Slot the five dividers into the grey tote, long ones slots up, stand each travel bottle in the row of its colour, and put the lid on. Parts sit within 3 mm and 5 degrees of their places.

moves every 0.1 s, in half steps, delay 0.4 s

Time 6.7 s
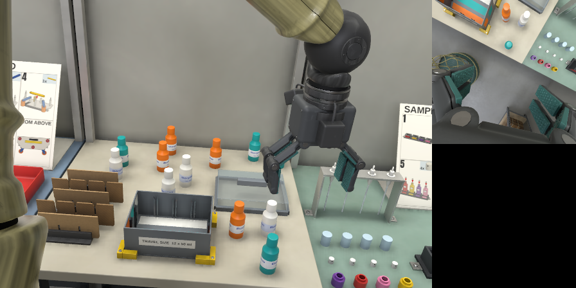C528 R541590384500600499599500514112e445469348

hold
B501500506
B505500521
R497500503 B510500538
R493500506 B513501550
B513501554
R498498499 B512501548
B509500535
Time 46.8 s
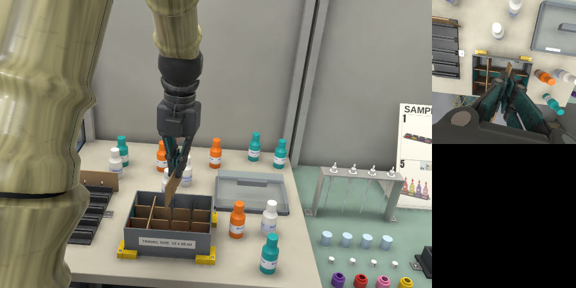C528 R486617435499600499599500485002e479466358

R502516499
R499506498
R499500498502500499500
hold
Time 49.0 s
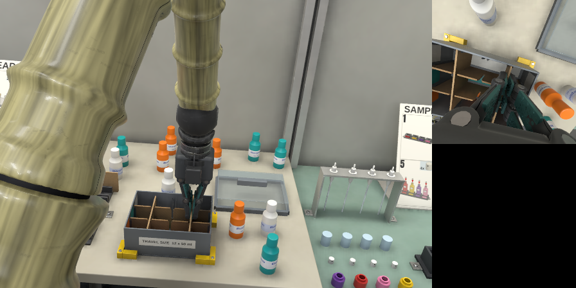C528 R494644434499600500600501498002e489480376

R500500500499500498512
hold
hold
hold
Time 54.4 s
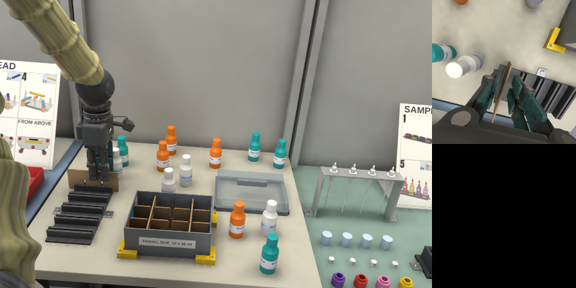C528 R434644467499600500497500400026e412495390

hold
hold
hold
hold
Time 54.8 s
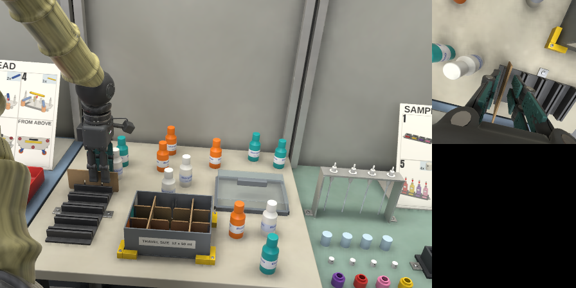C528 R434644467499600500497500400026e412496390

hold
R500472500
R500442500
R499414498
R499402498
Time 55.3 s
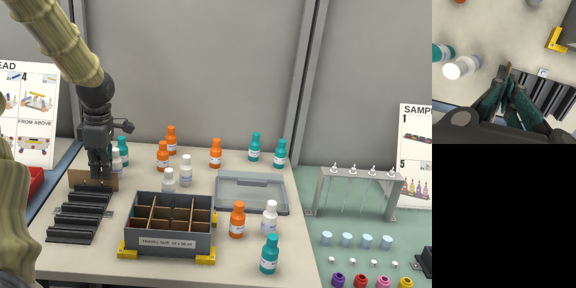C528 R434645467499600500497500400002e412496390

R507404494500492500500
R518418489498484501500
R528452482498474501500
R535486477499468498500
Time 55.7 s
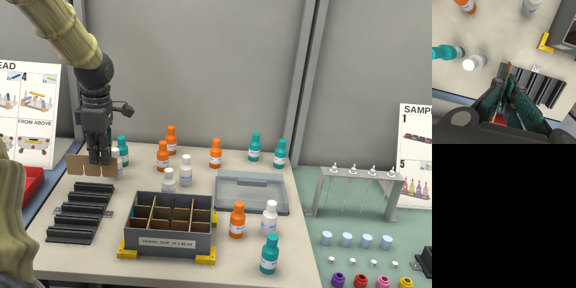C528 R434631467499600501497501400002e412490384

R537502475499466498500
R535502476500464500500
R535498476500464500500
R537498475500464500500
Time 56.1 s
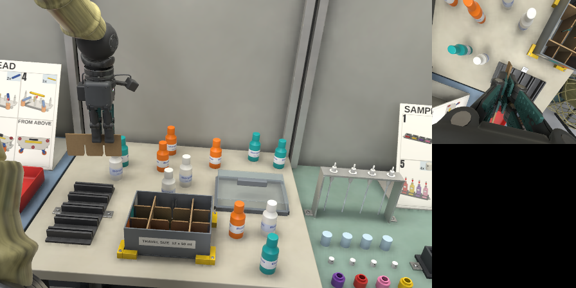C528 R439616464499600500512501401002e416480375

R536500473500464500500
R537500475499464498500
R537500475498464499500
R535500476498464501500
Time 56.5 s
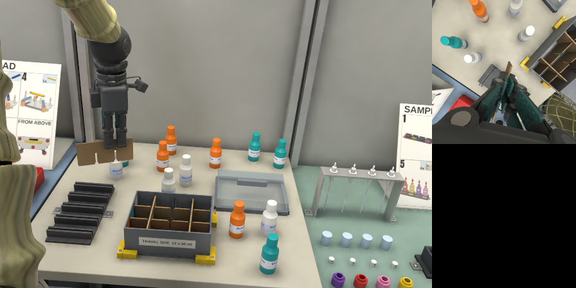C528 R447616458499600501539501408002e427476373

R536500473500464500500
R537498475500466500500
R535500476499466498500
R535500476499464498500
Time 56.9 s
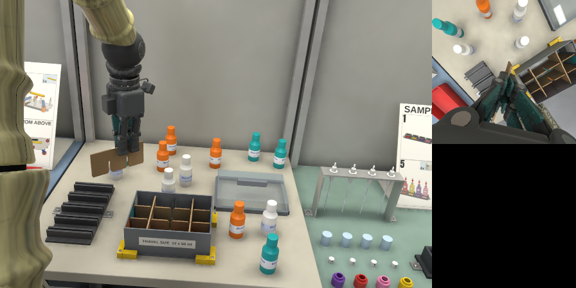C528 R454616454499600500560500420002e439472371

R537500475500464500500
R536500473500464500500
R536500473500464500500
R535498476499464498500
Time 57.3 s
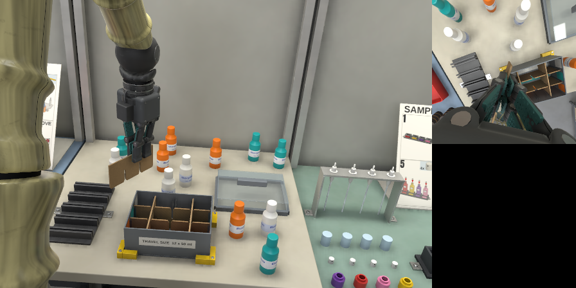C528 R463617447499600500582500443002e451469368

R535500476499464498500
R535500476500466500500
R535506476500470500500
R533514476500474500500
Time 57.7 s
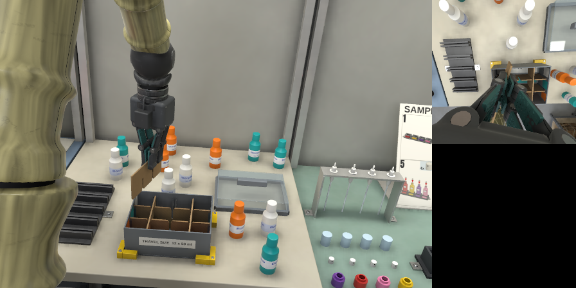C528 R470617442499600500593501464002e464467364

R526524482499484498500
R517530487499494498500
R509526493
R503516497
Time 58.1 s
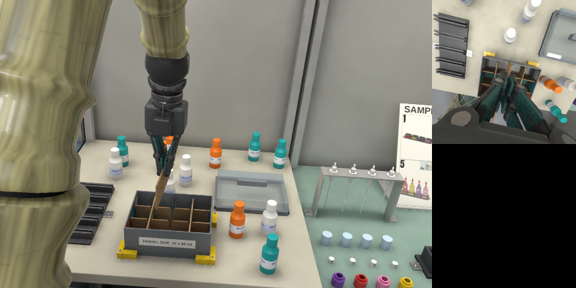C528 R479618436499600500600501492002e475467360

R499506498
hold
hold
hold
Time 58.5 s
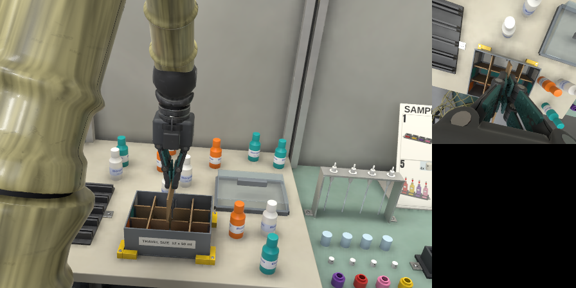C528 R483623434500600500600500497002e480468362

hold
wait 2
R500512500
R500524500500498500500
R501532502
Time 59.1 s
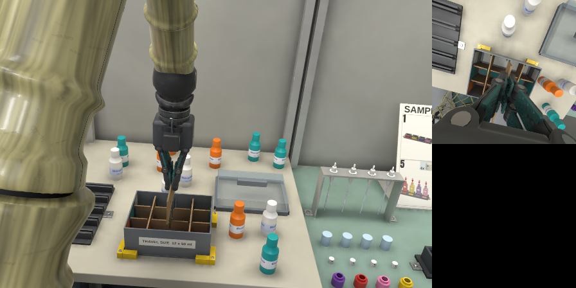C528 R483624434500600500600500497002e479469362

R500534500
R499538498
R499544498
R500550500
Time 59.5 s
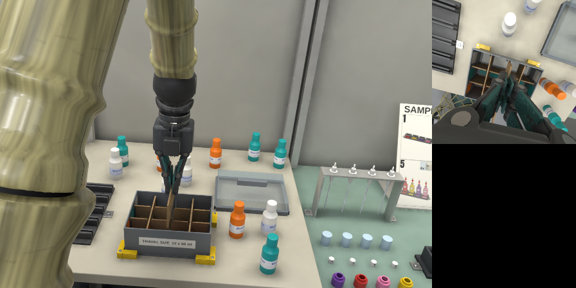C528 R483627434500600500600500498002e480470365

R498552501
R498542501
R499526498
R499512498
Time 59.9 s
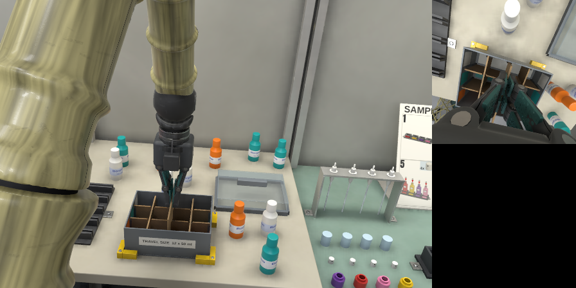C528 R483637434500600499600500498002e480475371

hold
hold
R499504498500500500512
R499502498
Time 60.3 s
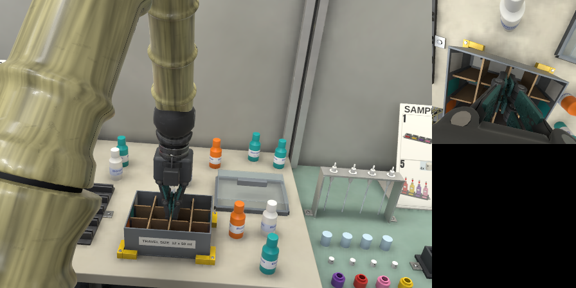C528 R483645434500600499600500498002e480480378

hold
hold
R500498500
hold
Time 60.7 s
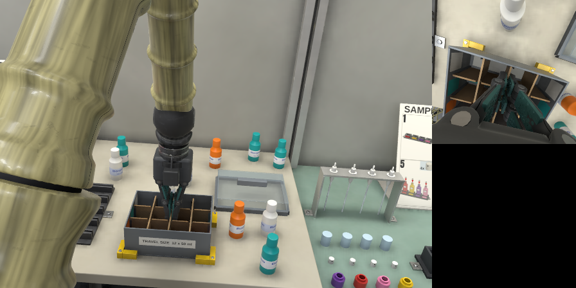C528 R483645434500600499600500498009e480480379

hold
R500472500
R499442502
R496420514
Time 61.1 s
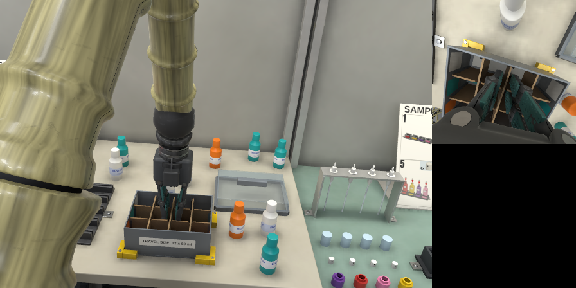C528 R483645434500600499600500498018e480480379

R491418534500502500524
R488446566
R484480590
R483496594
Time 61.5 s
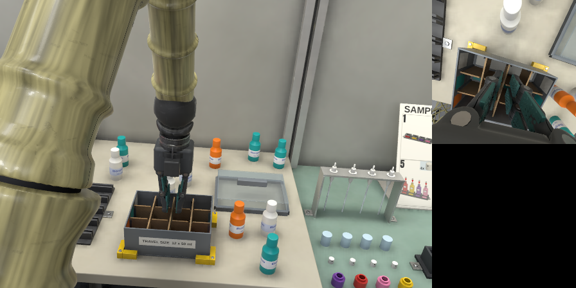C528 R483637435500600500600500498018e480477374

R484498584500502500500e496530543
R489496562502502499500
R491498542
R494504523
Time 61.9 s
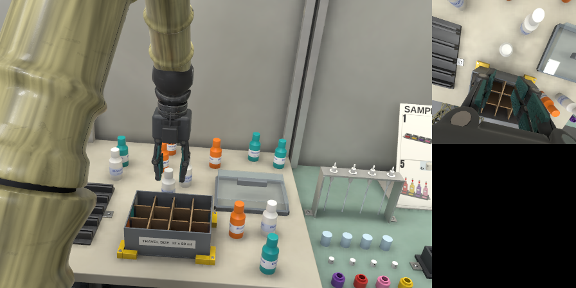C528 R480627448500600499600500497042e478475373

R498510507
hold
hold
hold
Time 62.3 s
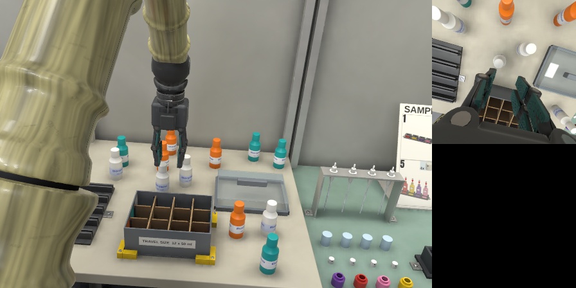C528 R478627463500600499600500496042e476480380

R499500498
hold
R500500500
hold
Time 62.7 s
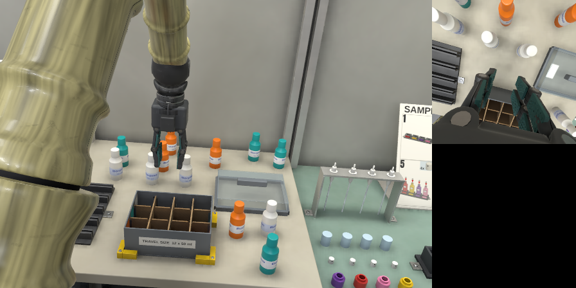C528 R478628463500600500600500496042e476481381

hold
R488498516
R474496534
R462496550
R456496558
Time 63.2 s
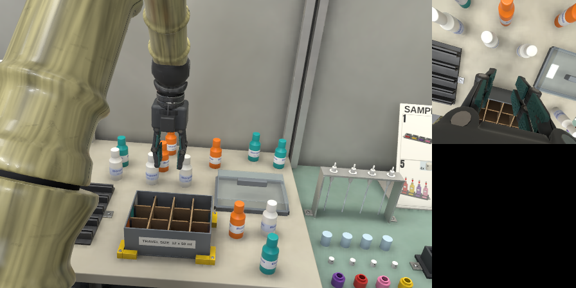C528 R478628463500600500600500496042e476481382

R460494557
R466494549
R473496537502500499500
R481498526
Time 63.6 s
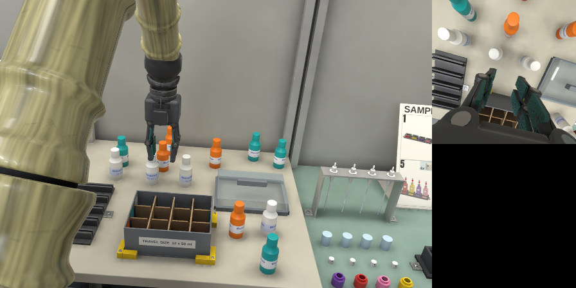C528 R472627472500600500600500496042e473484385

R489504512
R497508503
R500506500
hold
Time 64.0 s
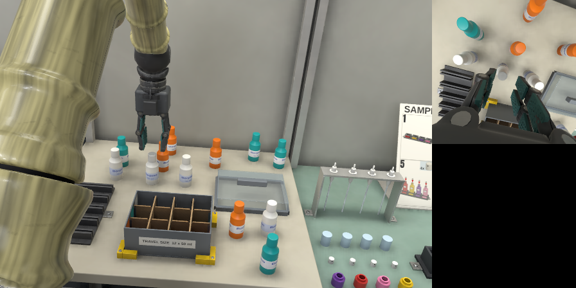C528 R465627482500600500600500496042e467488391

hold
hold
hold
hold
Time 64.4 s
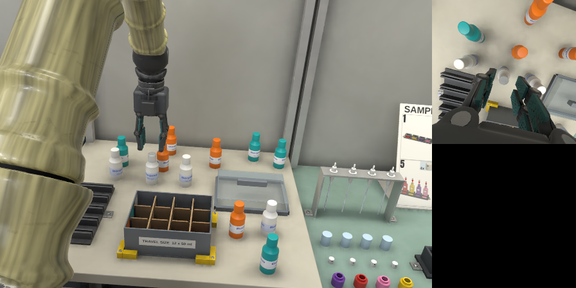C528 R464628483500600500600500496042e466490393

R499500498
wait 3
R500520500
R500542500
R500544500
R499532498
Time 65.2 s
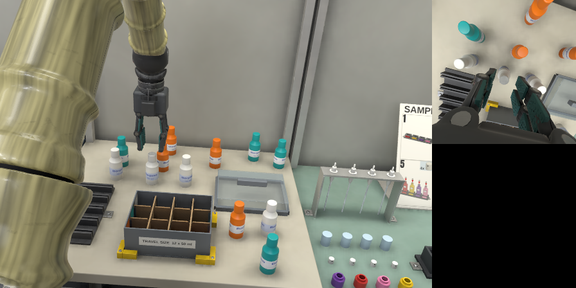C528 R464628483500600500600500496042e466490393

R499514498
hold
hold
R499500498500500500460
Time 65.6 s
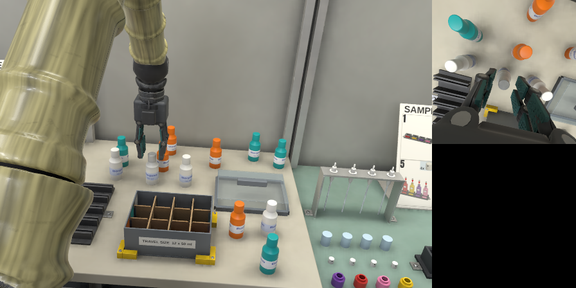C528 R464635483500600500600500496042e466493396

R499500498500500500460
R498500499500500500460
hold
R500500500
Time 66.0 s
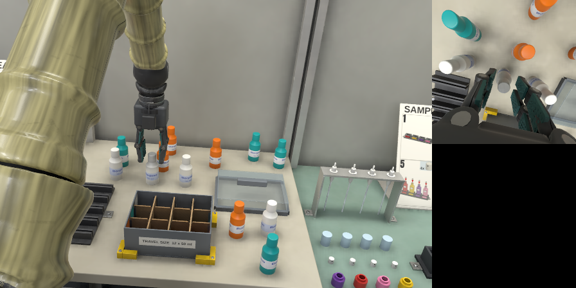C528 R464637483500600500600500496042e466494397

hold
hold
hold
R499470498
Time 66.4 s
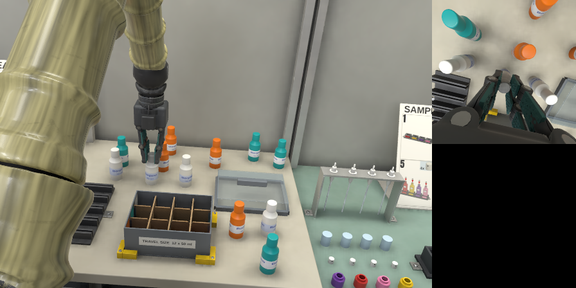C528 R464637482500600500600500496019e466494397

R499436498
R498408499
R498396494
R505400480
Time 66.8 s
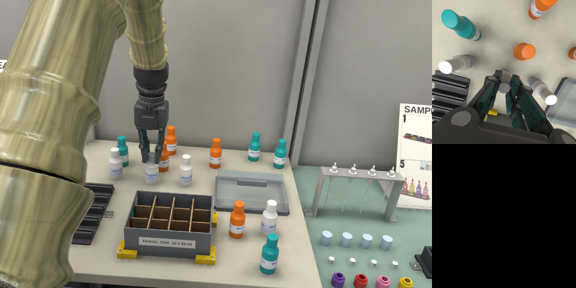C528 R464637483500600500600500496019e466494397

R513416457
R523450427
R528482402
R532498393498498501500e534458430
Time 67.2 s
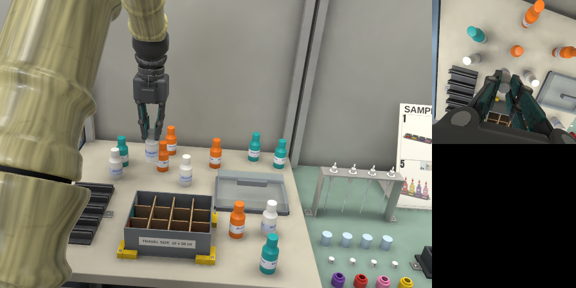C528 R465617482500600500600500496019e466485388

R532500393
R530502402
R523504414
R517510435
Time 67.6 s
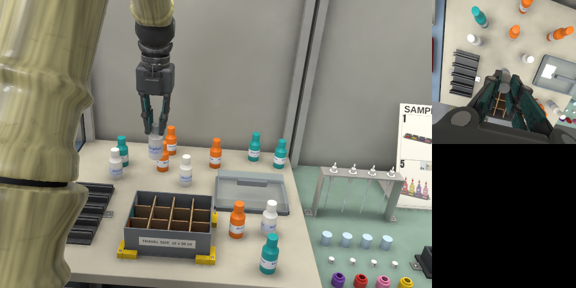C528 R470608464500600501600500496019e470474373

R512514455
R508516477
R502514493
hold
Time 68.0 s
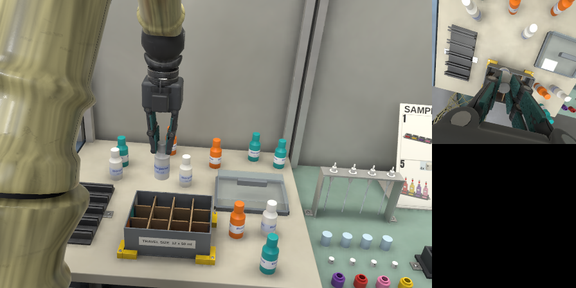C528 R476608444500600501600500497019e475466359

hold
hold
hold
hold
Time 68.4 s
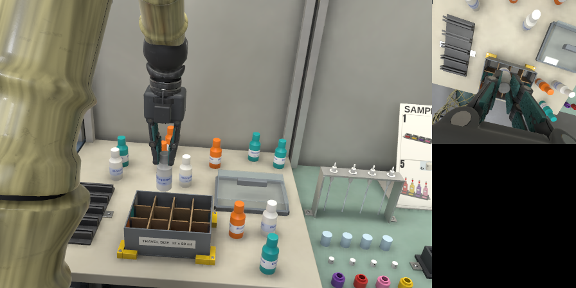C528 R477612440500600500600500497019e476465357

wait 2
R498524499
R498550501
R501568502
R500574500
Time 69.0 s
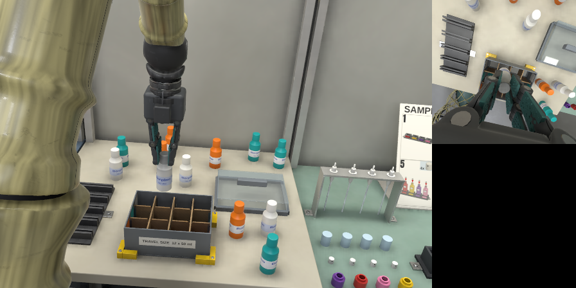C528 R477611440500600500600500497019e476465357

R499570498
R499560498
R499544498
R499528498
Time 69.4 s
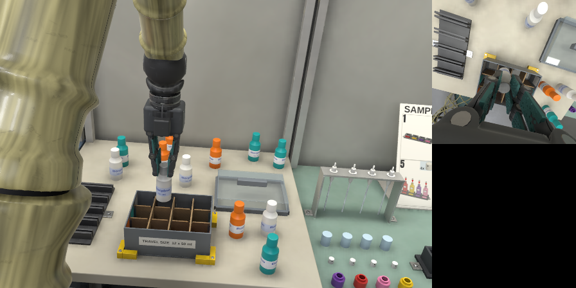C528 R477621440500600499600500497019e476469364

R499512498
hold
hold
hold
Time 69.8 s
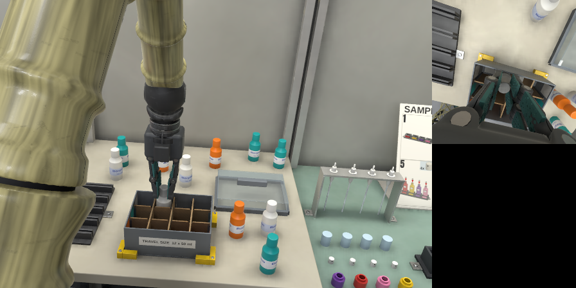C528 R477634440500600499600500497019e476476374

R499502498500498500511
hold
hold
hold
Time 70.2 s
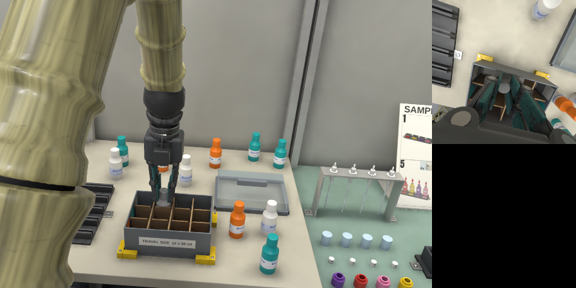C528 R477636440500600500600500497019e476476375

hold
hold
hold
R500472500
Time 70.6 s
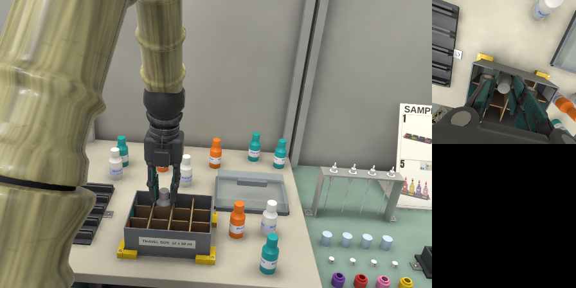C528 R477636440500600500600500498031e476476375

R501446504
R505440526
R512450555500502500512
R519478582e517520524
R525500595e520538548
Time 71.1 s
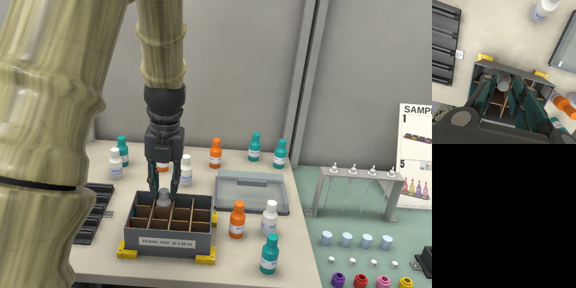C528 R477633440500600500600500498030e476475373

R526508597e517546558
R523508595e514548554
R520506586e512546549
R520506576
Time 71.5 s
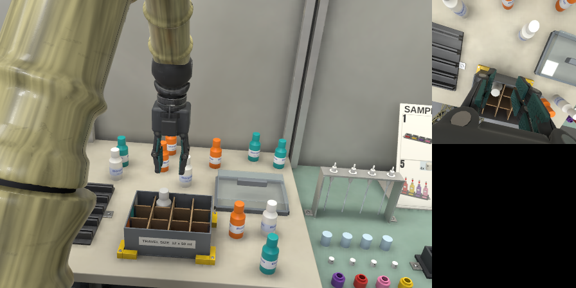C528 R481624454500600500600500497042e478475372

R515504558
R510504541
R504506520502502499500
R499508504
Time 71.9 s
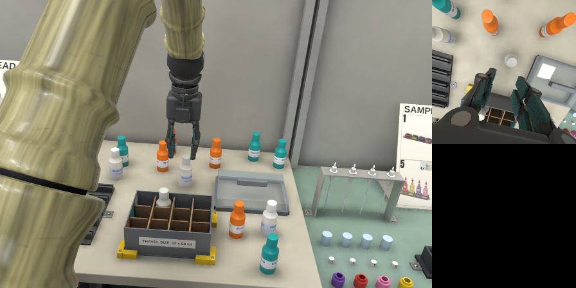C528 R486626472500600499600500497042e482485384

R498506499
hold
hold
hold
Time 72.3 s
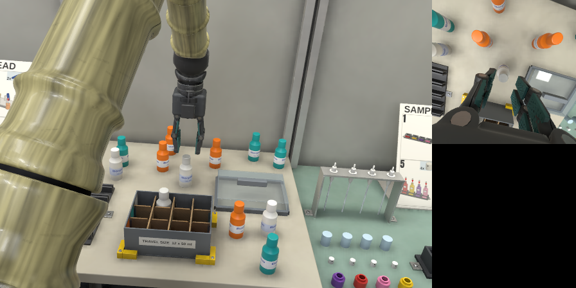C528 R488628481500600500600500496042e483491390

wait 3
R499522502
R497542503
R497544505
R497530505
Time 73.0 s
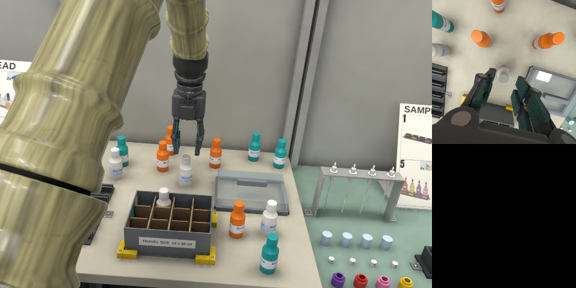C528 R488628481500600500600500496042e482491390

R498514499
hold
hold
R500498500500500500460
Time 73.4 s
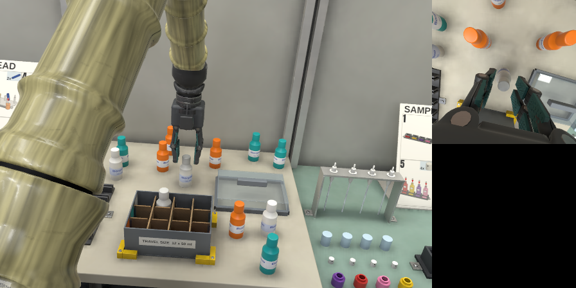C528 R488636482500600500600500496042e482495394

R500500500500500500460
R500500500500500500460
R498498499500500500469
hold
